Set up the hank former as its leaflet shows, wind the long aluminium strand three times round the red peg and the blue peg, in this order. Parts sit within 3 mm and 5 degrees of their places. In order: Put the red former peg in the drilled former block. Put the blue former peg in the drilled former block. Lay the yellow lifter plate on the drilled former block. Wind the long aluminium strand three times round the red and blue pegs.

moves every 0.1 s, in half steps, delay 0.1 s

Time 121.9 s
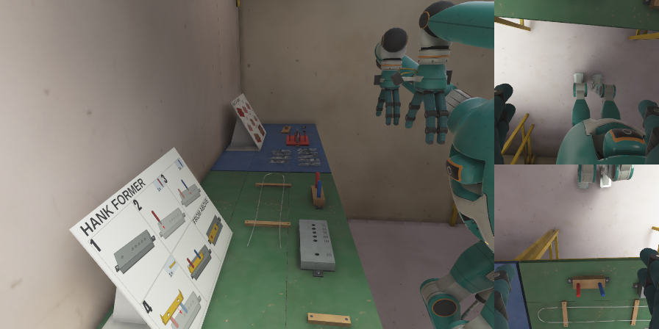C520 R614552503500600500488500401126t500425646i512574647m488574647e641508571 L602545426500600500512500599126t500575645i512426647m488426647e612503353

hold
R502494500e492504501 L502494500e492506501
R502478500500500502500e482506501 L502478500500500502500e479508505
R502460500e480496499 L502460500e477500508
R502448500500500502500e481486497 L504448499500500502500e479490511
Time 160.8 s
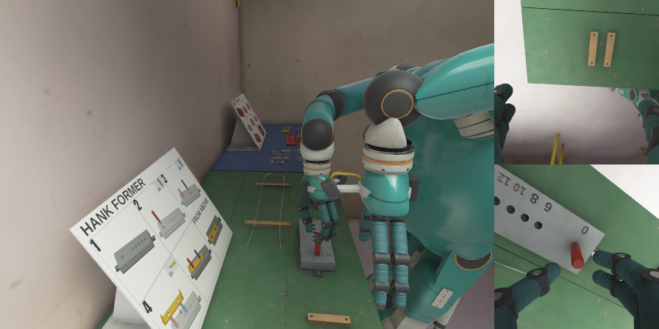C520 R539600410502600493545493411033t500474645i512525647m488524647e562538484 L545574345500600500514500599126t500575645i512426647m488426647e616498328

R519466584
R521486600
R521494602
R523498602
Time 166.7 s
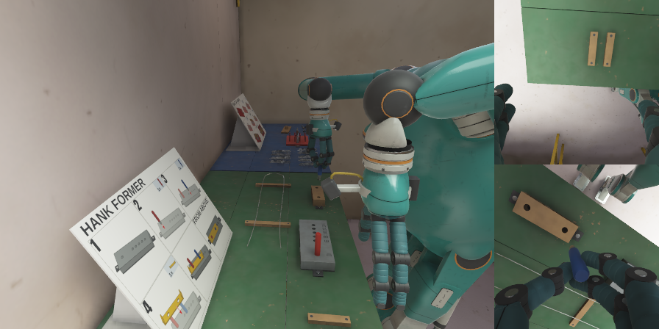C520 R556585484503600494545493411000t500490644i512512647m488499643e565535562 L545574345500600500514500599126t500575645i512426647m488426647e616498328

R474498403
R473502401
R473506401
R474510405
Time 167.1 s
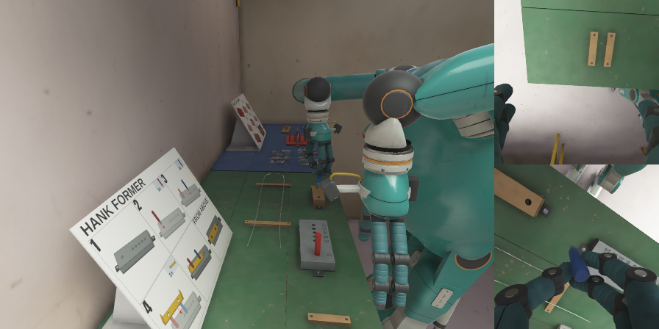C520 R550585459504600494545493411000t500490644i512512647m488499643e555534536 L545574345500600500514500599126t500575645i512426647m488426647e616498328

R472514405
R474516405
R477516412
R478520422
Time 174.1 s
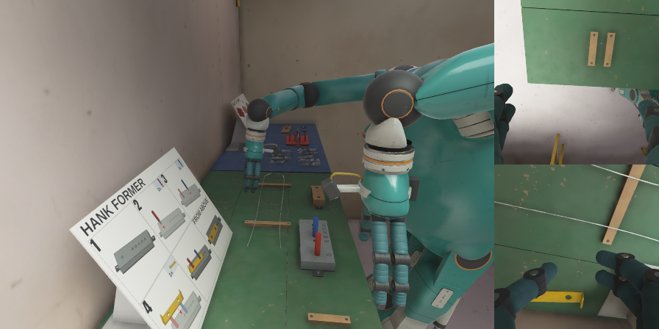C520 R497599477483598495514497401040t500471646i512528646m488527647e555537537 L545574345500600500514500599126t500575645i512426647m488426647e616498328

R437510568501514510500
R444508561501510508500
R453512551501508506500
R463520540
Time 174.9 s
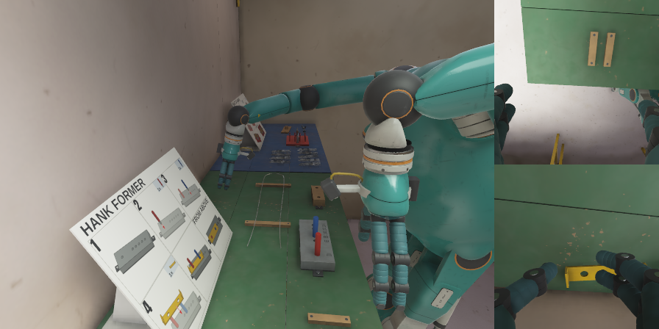C520 R478606498475597499502500400040t500471646i512528646m488527647e556540537 L545574345500600500514500599126t500575645i512426647m488426647e616498328

R500500500
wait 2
Rt500493501i500506501m500507501
Rt500472502i500527502m500528502
Rt500447493i500551496m500551496
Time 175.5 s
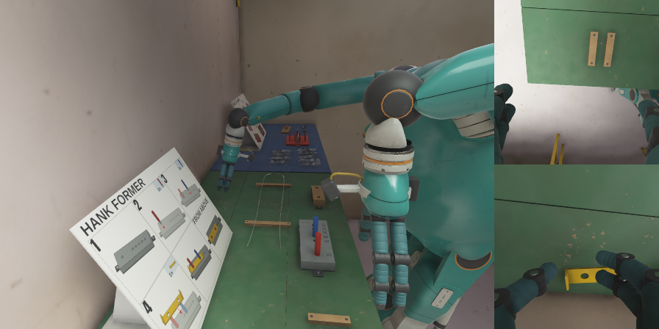C520 R478607498474597499502500400041t500470646i512529647m488528647e556541537 L545574345500600500514500599126t500575645i512426647m488426647e616498328

Rt500437481i500562485m500559487
Rt500452478i500550480m500545483
Ri500530483m500531483
Rt500492493m500516489
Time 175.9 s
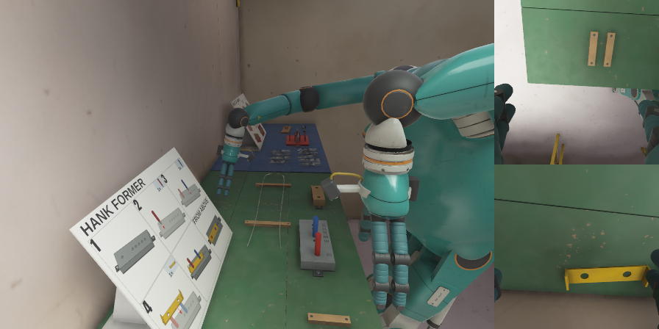C520 R478607498474597499502500400126t500408634i512589638m488587639e556541537 L545574345500600500514500599126t500575645i512426647m488426647e616498328

Rt500493494
Rt500494494
hold
B504503500
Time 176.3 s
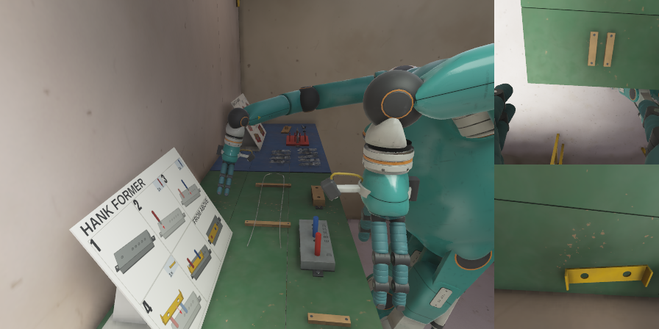C520 R478607498474597499502500400126t500399627i512602629m488602629e556541537 L545574345500600500514500599126t500575645i512426647m488426647e616498328

B511510499
B520519499
B527525499
B529526499
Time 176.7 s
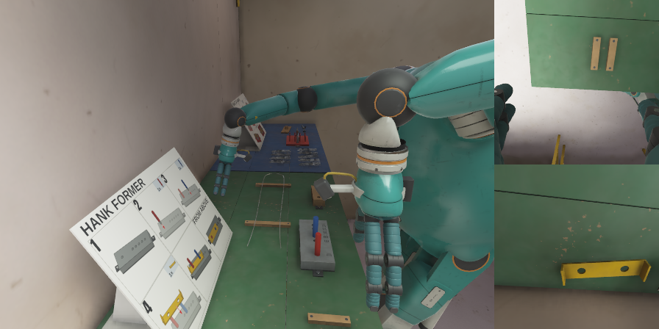C520 R473606496474597499502499400126t500398626i512602629m488603629e551541534 L541573342500600500514500599126t500575645i512426647m488426647e611498324

B525523498
B518517499
B508508500
hold
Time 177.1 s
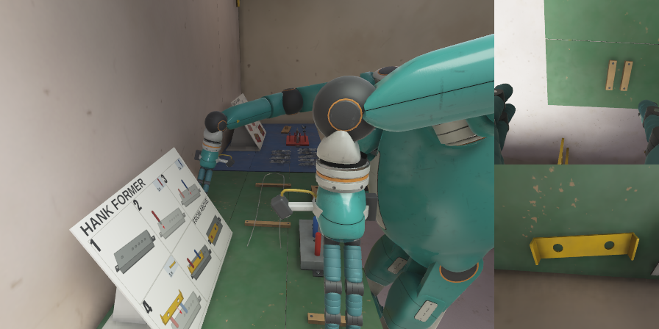C520 R460607487475597500501500400126t500398626i512602629m488603629e539541525 L527574333500600500515500599126t500575645i512426647m488426647e598498316

hold
hold
hold
hold
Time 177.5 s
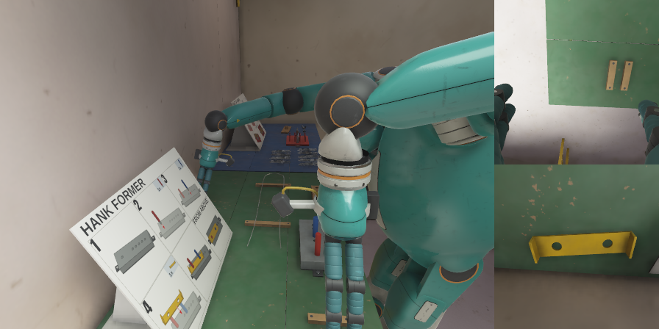C520 R461607487474597499501500400126t500398626i512602629m488603629e539541525 L528574334500600500515500599126t500575645i512426647m488426647e598498316

hold
hold
hold
hold
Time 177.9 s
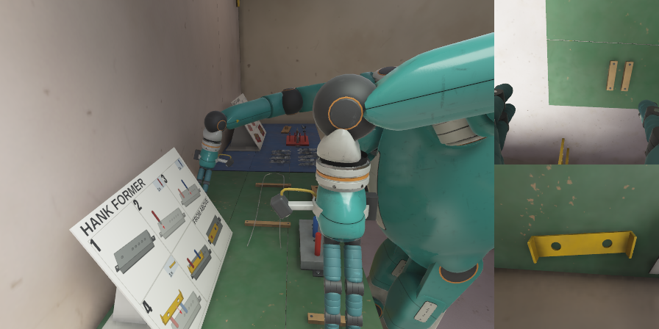C520 R460607487474597499501500400126t500398626i512602629m488603629e539541525 L527574333500600500515500599126t500575645i512426647m488426647e598498316

R497522492t500502502i500497502m500497502
R494544487t500505505i500494504m500494504
R492556487i500495503
R487554494t500505505i500495503m500495503
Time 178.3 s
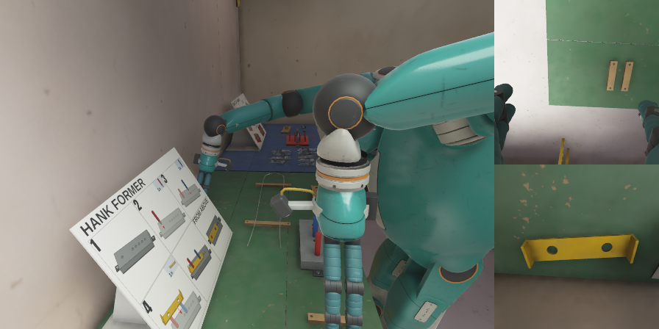C520 R460612485475597499501500400126t500400627i512600631m488600631e538543522 L527574333500600500515500599126t500575645i512426647m488426647e598498316

R490544498t500505504i500495502m500495502
R492530499i500496502m500495502
R496516501t500506503m500498501
Rt500501501m500499501
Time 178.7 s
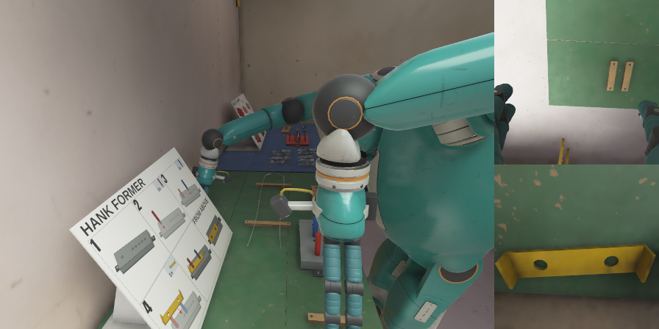C520 R457621485475597500501500400126t500406633i512593634m488593634e538548515 L527574333500600500515500599126t500575645i512426647m488426647e598498316

hold
hold
Rt500507505i500492506m500492506
Rt500513509i500488509m500489508
Rt500513509i500487509m500487509
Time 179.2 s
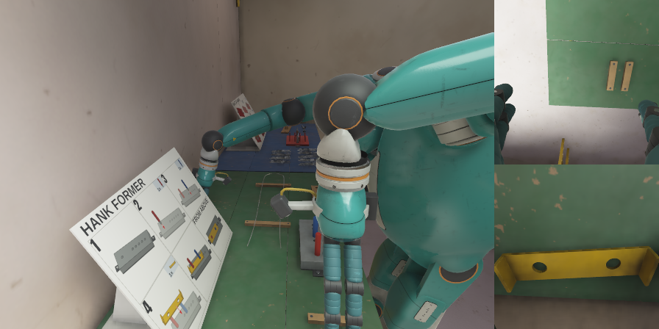C520 R457622485474597500501500400126t500408634i512591635m488591636e539548515 L527574333500600500515500599126t500575645i512426647m488426647e598498316

hold
Rt500502501i500497501m500497501
Rt500507503i500494502m500495502
Rt500513505i500490504m500491503
hold
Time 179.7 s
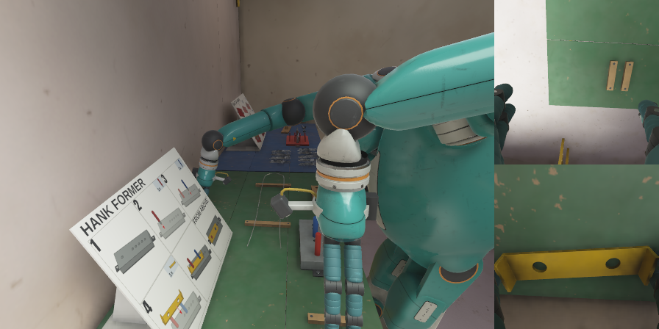C520 R457622485474597500501500400126t500416640i512583641m488582642e539548515 L527574333500600500515500599126t500575645i512426647m488426647e598498316

Rt500514506i500489505m500489504
Ri500488505
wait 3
Re496484499
Re493474497
Re493474495
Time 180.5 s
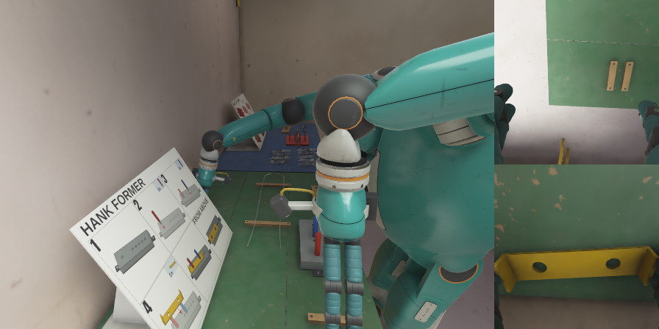C520 R457622485474597500501500400126t500417641i512582641m488581642e538547515 L527574333500600500515500599126t500575645i512426647m488426647e598498316

R500502500e493476495
Re493476493
Re495476491
Re496478488
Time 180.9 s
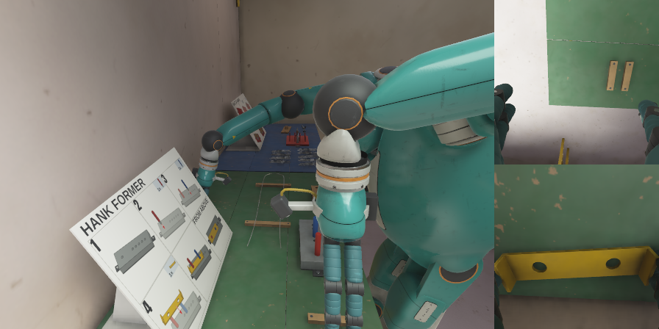C520 R457622485474597500501500400126t500417641i512582641m488581642e537541514 L527574333500600500515500599126t500575645i512426647m488426647e598498316

Re496480488
Re496480486
Re496480486
R502486500
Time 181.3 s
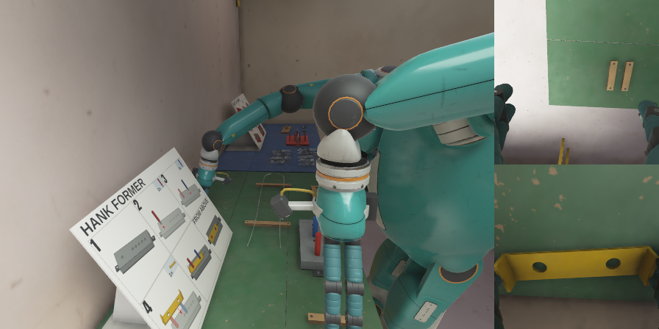C520 R457622485474597500501500400126t500417641i512582641m488581642e536536511 L527574333500600500515500599126t500575645i512426647m488426647e598498316

R504462499
R520442497
R549436490
R571438487
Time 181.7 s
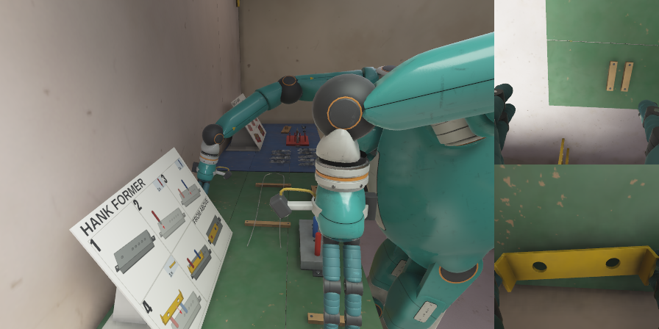C520 R461613484474597500501500400126t500417641i512582642m488581642e536521517 L527574333500600500515500599126t500575645i512426647m488426647e598498316

R581436486500502500500
R586438483500504500500
R589440476502506498500
R588448464
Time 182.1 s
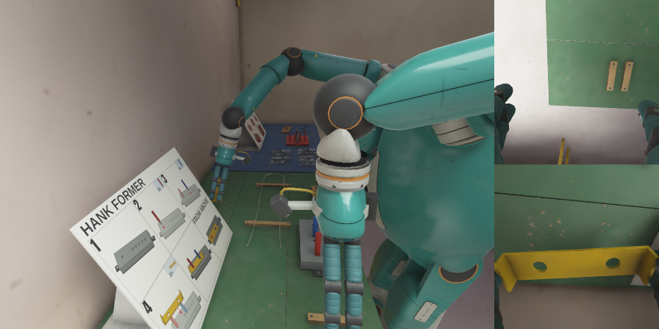C520 R476601481473596500500500400126t500417641i512582642m488581642e540505522 L527574333500600500515500599126t500575645i512426647m488426647e598498316

R585458450500504498500
R580472441500506498500
R571486435e513454441
R566496429500504498500e530430380
